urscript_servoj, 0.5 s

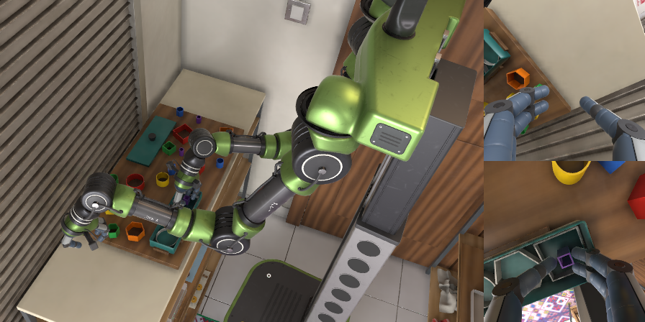R joints -37 10 90 24 -73 134, 456 88 896, 2 -7 -100, -16 -98 7, 20, tips 0 -19 145, 12 18 147, -12 18 146. L joints 23 18 96 -12 -82 -144, 579 413 1001, 7 -17 -98, 54 84 -11, 42, tips 0 30 145, 12 -29 147, -12 -29 147. Torso joints 721. Base. Camera 6 901 2162, 22 -62 -75, -89 -44 11
servoj([-0.6453, 0.1777, 1.5628, 0.4105, -1.2716, 2.3369]) # right
rq_move(214) # right
set_thumb([0.000, -0.019, 0.145]) # right
set_index([0.012, 0.018, 0.147]) # right
set_middle([-0.012, 0.018, 0.146]) # right
servoj([0.3986, 0.3156, 1.6698, -0.2142, -1.4270, -2.5071]) # left
rq_move(170) # left
set_thumb([0.000, 0.030, 0.145]) # left
set_index([0.012, -0.029, 0.147]) # left
set_middle([-0.012, -0.029, 0.147]) # left
set_torso([0.721])
set_base([0.000, 0.000, 0.0000])

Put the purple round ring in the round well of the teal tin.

servoj([-0.5738, 0.2016, 1.6473, 0.4659, -1.4266, 2.2655]) # right
rq_move(206) # right
set_thumb([0.000, -0.021, 0.145]) # right
set_index([0.012, 0.020, 0.146]) # right
set_middle([-0.012, 0.020, 0.146]) # right
rq_move(169) # left
set_thumb([0.000, 0.031, 0.146]) # left
set_index([0.012, -0.030, 0.147]) # left
set_middle([-0.012, -0.030, 0.147]) # left
set_base([0.000, 0.000, 0.0003])
